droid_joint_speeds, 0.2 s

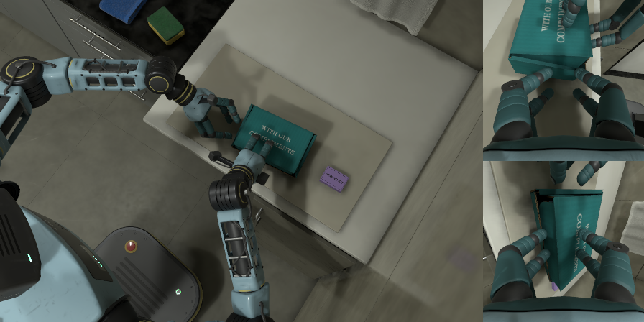R joints 35 35 -42 118 25 -77 38, 555 -112 912, 70 20 -69, 67 16 73, 44, tips 18 -31 131, 19 29 131, -19 29 131, -19 -30 131. L joints 65 35 -73 87 96 -47 55, 555 -5 893, 21 -74 -64, -96 -27 0, 31, tips 18 23 131, 19 -24 131, -19 -24 132, -19 23 131. Torso joints 645. Base. Camera 252 -322 2045, 22 19 -96, 67 -75 0

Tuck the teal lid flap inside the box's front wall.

[0.00, 0.00, 0.00, 0.01, 0.00, -0.01, 0.00, 0.66, 0.000, 0.104, -0.011, 0.000, -0.044, -0.009, 0.000, -0.043, -0.009, 0.000, 0.030, -0.010, 0.00, 0.01, 0.00, 0.02, -0.01, 0.00, 0.01, 0.72, 0.000, 0.000, 0.000, 0.000, 0.000, 0.000, 0.000, 0.000, 0.000, 0.000, 0.000, 0.000, 0.000, 0.000, 0.000, 0.00]
